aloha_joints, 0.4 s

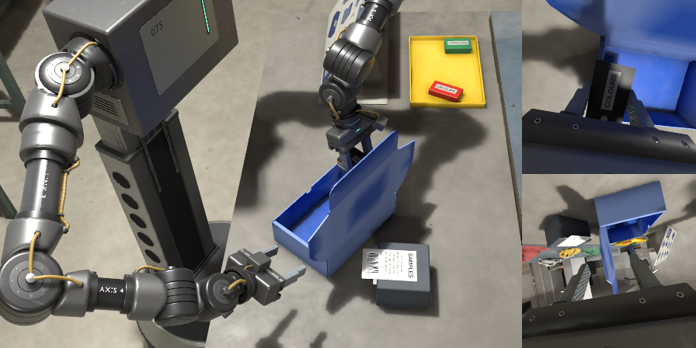R joints 65 61 -97 106 -17 21 53, 482 -204 179, 16 87 -47, -98 18 0, 65. L joints 87 22 -113 117 -65 -29 -14, 468 137 126, 27 -7 -96, -26 -96 0, 53. Torso joints 836. Base. Camera 933 -772 1259, -43 51 -75, 83 55 -11
[1.518, 0.378, -1.978, 2.035, -1.138, -0.504, -0.237, 0.48, 1.137, 1.064, -1.692, 1.846, -0.289, 0.371, 0.926, 0.59, 0.836, 0.000, 0.000, 0.000]

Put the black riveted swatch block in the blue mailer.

[1.452, 0.120, -1.969, 1.842, -1.181, -0.501, -0.073, 0.46, 1.141, 1.066, -1.690, 1.851, -0.292, 0.369, 0.929, 0.59, 0.833, 0.000, 0.000, 0.000]
